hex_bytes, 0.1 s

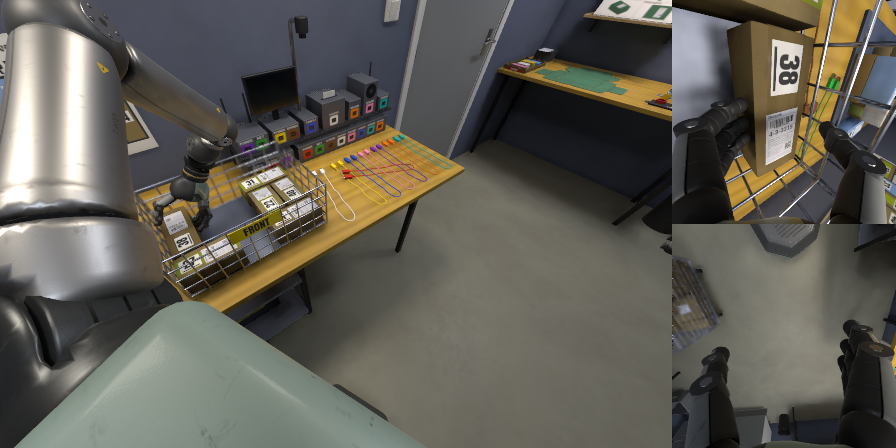R 453 220 113, 0 100 0, -54 0 84, 126, tips 0 -75 145, 23 74 147, 0 74 147, -23 74 147. L -446 510 455, -49 79 -37, -63 -61 -48, 82, tips 0 51 145, 23 -49 147, 0 -49 147, -23 -49 147. Base. Head 29 49. Camera 615, 0 75 66, 100 0 0

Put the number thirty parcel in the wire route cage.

8008008008008008000008008008008008008008008008008008008008007FA7C080080080055180081F8008007E17FF8007E17FF8007E17FF800800800800800
